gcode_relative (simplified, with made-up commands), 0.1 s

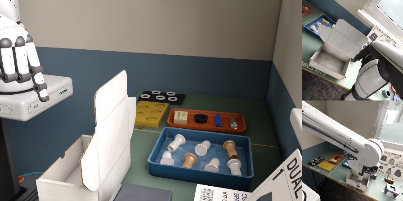R 384 -334 264, 0 0 -100, 100 0 0, 97, tips 22 -15 175, 22 143 178, 9 62 106, -14 56 98, -31 56 88. Base. Camera 866 -813 478, -30 88 -36, 95 33 0

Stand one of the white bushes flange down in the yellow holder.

G91 G1 X9.8 Y12.6 Z19.3 A-0.9 B0.3 C0.0 S83.5
M100 (thumb) 0.0 5.4 0.1
M100 (index) 0.0 -5.0 0.1
